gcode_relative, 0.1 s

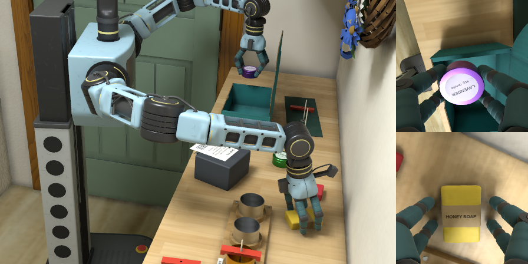R 590 -451 22, 22 4 -97, 19 -98 0, 71, tips 19 -44 131, 19 44 131, -19 44 131, -19 -44 131. L 507 210 144, -1 1 -100, 94 -35 -1, 39, tips 19 27 131, 19 -28 131, -19 -28 131, -19 27 131. Base. Camera 291 -1481 785, 2 88 -47, 100 0 5

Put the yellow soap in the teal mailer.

T2 G91 G1 X0.5 Y-4.5 Z-17.6 A0.0 B0.0 C0.0 S24.1
